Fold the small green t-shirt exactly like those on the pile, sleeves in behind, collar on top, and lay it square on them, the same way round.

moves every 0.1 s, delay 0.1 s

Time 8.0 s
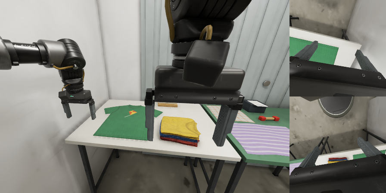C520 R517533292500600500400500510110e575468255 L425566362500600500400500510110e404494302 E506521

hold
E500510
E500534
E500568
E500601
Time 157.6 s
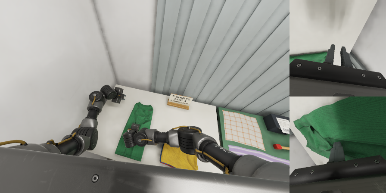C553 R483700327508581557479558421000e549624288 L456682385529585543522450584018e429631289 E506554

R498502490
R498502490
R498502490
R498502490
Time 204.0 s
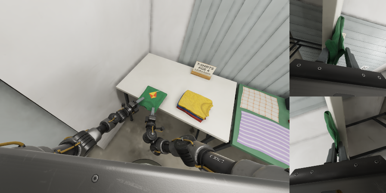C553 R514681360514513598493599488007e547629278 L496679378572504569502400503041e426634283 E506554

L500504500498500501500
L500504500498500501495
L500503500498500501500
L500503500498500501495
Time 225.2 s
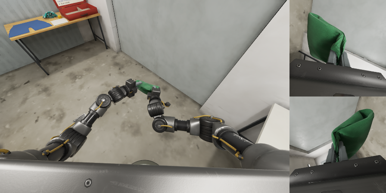C553 R513642378501531595486594469008e574620300 L491642388562533572514406531009e416629286 E502554

hold
hold
hold
hold
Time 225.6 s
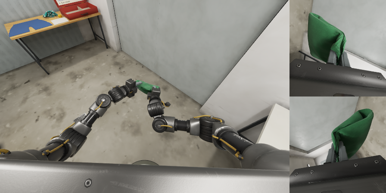C553 R513642378501532595486594469008e574620298 L491642388562533572514406531009e415629284 E502554

hold
hold
hold
B500500500
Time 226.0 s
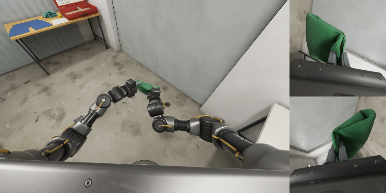C553 R513642378501532595486594469008e574620299 L491642388562533572514406531009e416629285 E502554

hold
hold
hold
hold
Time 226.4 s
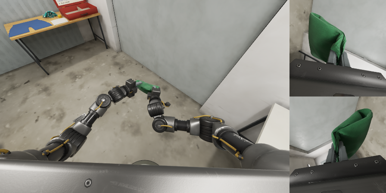C553 R513642378501532595486594469008e574620299 L491642388562533572514406531009e415629285 E502554

hold
hold
hold
hold
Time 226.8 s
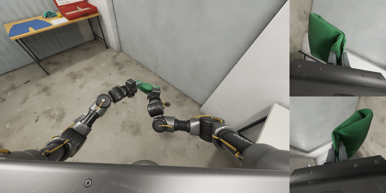C553 R513642378501532595486594469008e574620299 L491642388562533572514406531009e415629285 E502554

hold
hold
hold
hold
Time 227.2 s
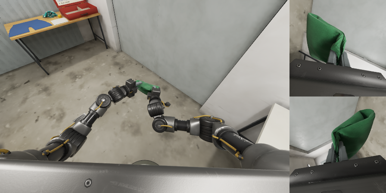C553 R513642378501532595486594469008e574620299 L491642388562533572514406531009e415629285 E502554

hold
hold
hold
hold
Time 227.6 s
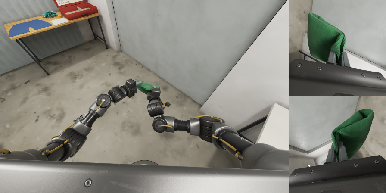C553 R513642378501532595486594469008e574620299 L491642388562533572514406531009e415629285 E502554

hold
B500500499
B498500495
B496500487
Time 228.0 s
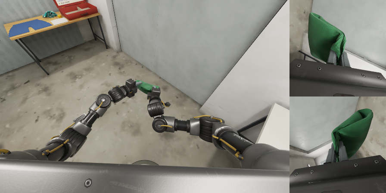C553 R514642378501532595486594469008e574620299 L491642388562533572514406531009e415629284 E502554

B494500478
L502499499 B491500470
R502499499 B488500463
B486501455
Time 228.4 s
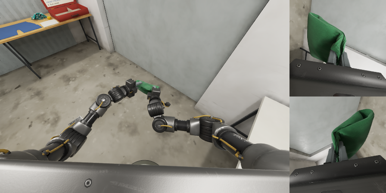C553 R514642378501532595486594469008e573620300 L492642388562533572514406531009e415629284 E502554

B485501448
R501500499 L501499499 B482501441
B480501436
B479501432
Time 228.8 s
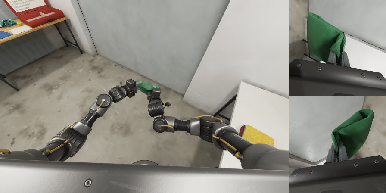C553 R514642378501532595486594469008e573620301 L492642388562533572514406531009e414629283 E502554

B478502425
L500500499 B476502420
B475502418
R501499499 L501500499 B475502419
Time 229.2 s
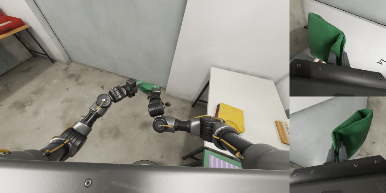C553 R514642378501532595486594469008e572620302 L492642388562533572514406531009e414629283 E502554

L500499499 B475502415
B474502414
B475502415
B475502417
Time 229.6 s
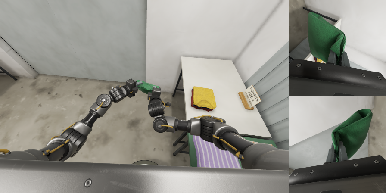C553 R514642378501532595486594469008e572620302 L492642388562533572514406531009e414629283 E502554

B476502418
R499500500500501500500 B476502421
B478502425
B478502428
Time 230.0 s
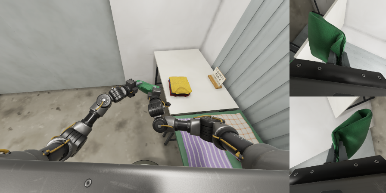C553 R514642378501532595486594469008e572620302 L492642388562533572514406531009e414629284 E502554

B480502434
L499500500 B482502440
B484501446
B486501453
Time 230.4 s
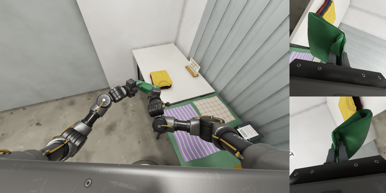C553 R514642378501532595486594469008e572620301 L492642388562533572514406531009e414629284 E502554

R498500500 B489501462
L498500500 B492501468
B494501476
B496501484
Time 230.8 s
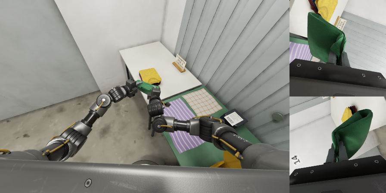C553 R514642378501532595486594469008e573620300 L491642388562533572514406531009e415629285 E502554

R499500501500499500500 L499500500
B506501498
B517501499
R499501502 B530501497
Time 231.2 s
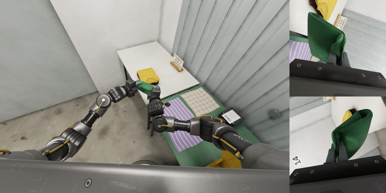C553 R513642379501531595486594469008e574620299 L491642389562532572514406531009e416629285 E502554

B542500493
B552500493
B559500495
B564500496
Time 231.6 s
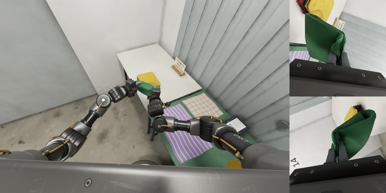C553 R513642378501532595486594469008e574620296 L491642388562533572514406531009e415629282 E502554

B566499496
B567499497
B563499498
B560499499
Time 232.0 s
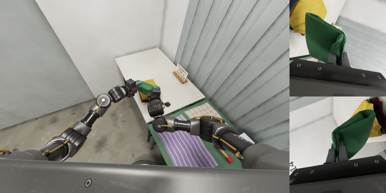C553 R514642378501532595486594469008e574620295 L491642388562533572513406531009e416629281 E502554

L500499499 B552499499
B541499500
B529499500
B517499501
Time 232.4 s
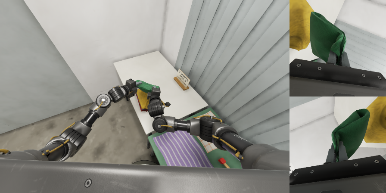C553 R513643378501532595486594468008e574620296 L491643388562533572514406532009e415629281 E502554

hold
hold
hold
hold
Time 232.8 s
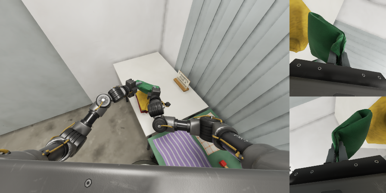C553 R513642378501532595486594469008e574620299 L491642388562533572514406531009e415629285 E502554

hold
hold
hold
hold
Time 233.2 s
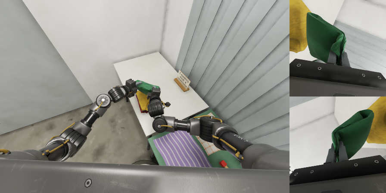C553 R514642378501532595486594469008e574620298 L491642388562533572513406531009e416629284 E502554

B500500500
hold
hold
hold
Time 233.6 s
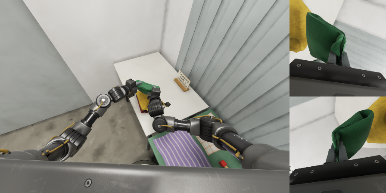C553 R513642378501532595486594469008e574620299 L491642388562533572513406531009e416629285 E502554

hold
hold
hold
hold
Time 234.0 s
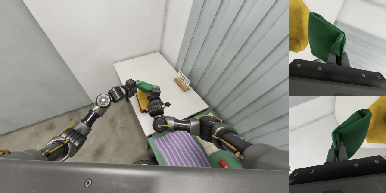C553 R513642378501532595486594469008e574620299 L491642388562533572513406531009e415629285 E502554

hold
hold
R500500502500499500500 L499500501500499500500
R500500505500497500500 L499500502500497500500
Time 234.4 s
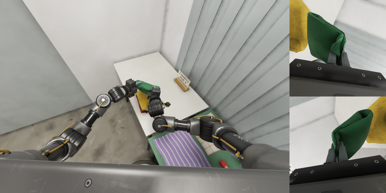C553 R513642378501532595486594469008e574620299 L491642388562533572513406531009e415629285 E502554

R500499508500495500500 L499500504500495500500
R500499510500493500500 L499499505500493500500
R500499512500492500500 L498499505500492501500
R501500512500492500500 L498499505500492501500
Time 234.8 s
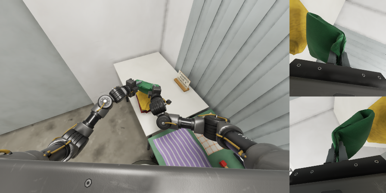C553 R513642382494532595489594468008e579618300 L490642390556533576511406532009e418630284 E502554

R500499512500492501500 L498500505500493500500
R499500511500492501500 L498500505500493500500
R499500511500492500500 L498500505500493500500
R499500511500492500500 L499499506501493500500
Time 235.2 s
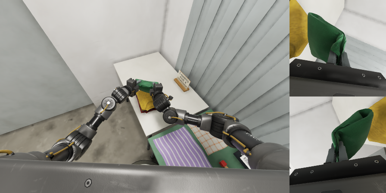C553 R513642387483531593492594467008e586616300 L490642392548533582508406533009e422631282 E502554

R500499512500492500500 L498500506500492500500
R499499511500492500500 L498500506500492500500
R500499511500493500500 L498499505500492500500
R500500511499493500500 L498500505500493500500
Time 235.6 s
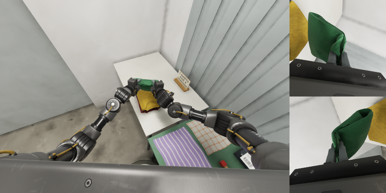C553 R513642392473531591496594467008e590613302 L489642395539533586504406534009e426632281 E502554

R499499512500492500500 L498499505500493500500
R499499512500492500500 L498499506500492500500
R499501511500492500500 L499499506500492501500
R499500511500493500500 L500500505500492500500
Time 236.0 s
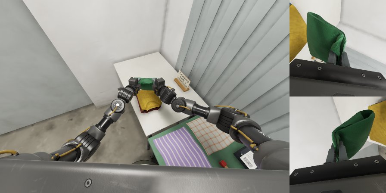C553 R512642396464531588500594466008e593610304 L488642397529533590500406534009e431633281 E502554

R499499512500493500500 L499500505500492500500
R499499512499492500500 L499500505500493500500
R499499511499492500500 L499499506500493500500
R499499511500492500500 L499500506500492500500
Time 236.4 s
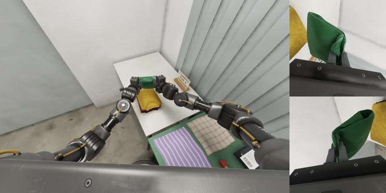C553 R512642402455532583503594466008e594606307 L488642399520533592497406534009e437632282 E502554

R499500511500493500500 L500499506500492500500
R499500512500493500500 L500499505500492500500
R498500512500492500500 L500499506500493500500
R499500512500492500500 L500500505500493500500
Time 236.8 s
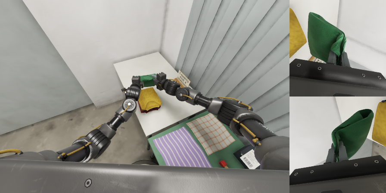C553 R511642406446531578506594467008e593603310 L487642402510533594493406534009e443631284 E502554

R499499512500493500500 L500500506500492500500
R499500511500493500500 L501500505500492500500
R499499511500493500500 L500499506500492500500
R499499511499493500500 L500499505500493500500
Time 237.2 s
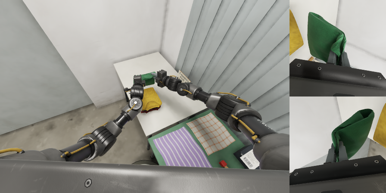C553 R511642411438531572510594468008e590600313 L488642404500533594490406533009e450629287 E502554

R499499510499494500500 L501499504500494500500
R499499507500495499500 L500500503500495501500
hold
R500499501 L500500500500499500500
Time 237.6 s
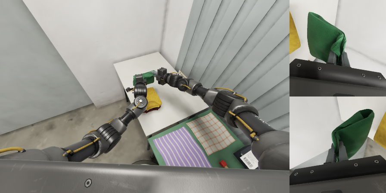C553 R510642415433532567513594468008e586596316 L488642406492533594488406532009e456626289 E502554

hold
hold
hold
hold
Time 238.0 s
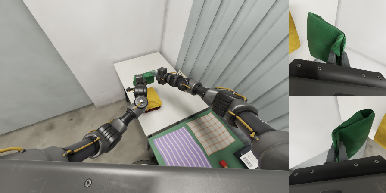C553 R510642415433532567513594468008e586596317 L488642406492533594488406532009e457626289 E502554

hold
R500503499e501501501 L500503499e502504498
R500511499e501508501 L500510499e502511498
R500519500e499517501 L500519500e501519499
